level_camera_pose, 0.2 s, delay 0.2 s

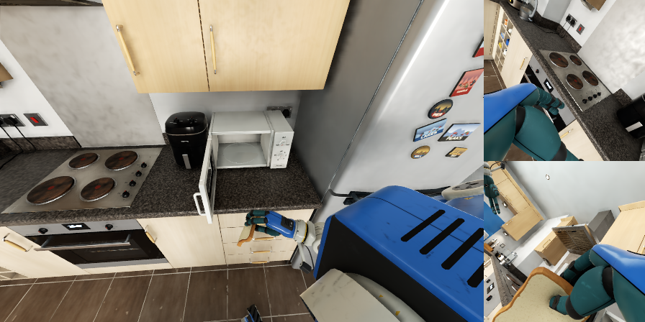R 27 496 279, -80 54 27, -51 -84 17, 8, tips 15 35 125, 21 57 125, 4 57 126. L -472 360 43, 51 36 78, 85 -34 -40, 96, tips 15 12 123, 21 -106 124, 4 -106 125. Base. Head -29 39. Camera 660, 0 63 77, 100 0 0
R507624320420554527449416517008t500500500i500500500m500500500 L382590261551536578585466460096t500500500i500500500m500500500 B500500500 E500500

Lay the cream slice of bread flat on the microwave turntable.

R506624319420554527449416517007t500501500 L382590260551536578585466460096 B519452500
